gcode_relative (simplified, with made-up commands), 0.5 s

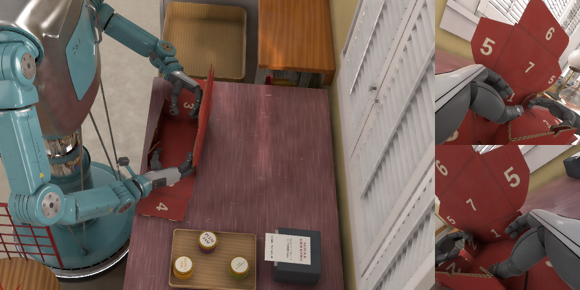R 371 -82 813, 8 96 -25, 100 -8 0, 70, tips 15 4 124, 21 90 125, 4 89 125. L 381 53 838, -2 -97 -26, -98 7 -17, 30, tips 22 -27 124, 21 -72 125, 5 -73 126. Base. Camera 513 -1057 2224, -1 59 -81, 99 11 6

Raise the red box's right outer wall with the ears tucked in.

T1 G91 G1 X-6.6 Y-82.6 Z8.0 A0.0 B0.0 C0.0 S46.1
T1 M100 (thumb) 0.3 2.8 0.1
T1 M100 (index) 0.0 -1.9 0.0
T1 M100 (middle) 1.1 -2.5 0.1
T2 G91 G1 X0.0 Y0.0 Z0.0 A0.0 B0.0 C0.0 S34.4
